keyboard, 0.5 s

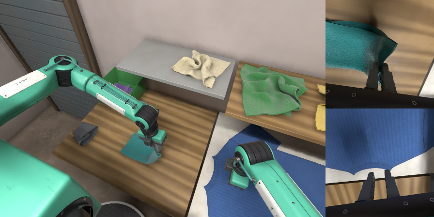R 245 640 225, 4 100 8, -40 9 -91, 20. L -36 711 385, 15 99 -7, 90 -16 -41, 7. Base. Camera 808, -1 75 66, 100 1 0

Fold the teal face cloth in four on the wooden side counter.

L> a40 r8 w20 k4 l8
